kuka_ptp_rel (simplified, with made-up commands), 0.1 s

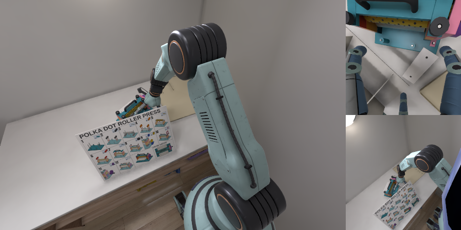R joints -2 39 95 29 40 62, 532 95 89, 4 32 -95, 12 -94 -32, 142, tips 0 -90 142, 77 45 143, -77 45 142. Torso joints 290. Base. Head -26 54. Camera 37 178 732, 52 -25 -81, -44 -90 0

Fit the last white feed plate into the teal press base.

PTP_REL {A1 0.03, A2 0.87, A3 -0.14, A4 0.49, A5 -0.61, A6 -0.64}
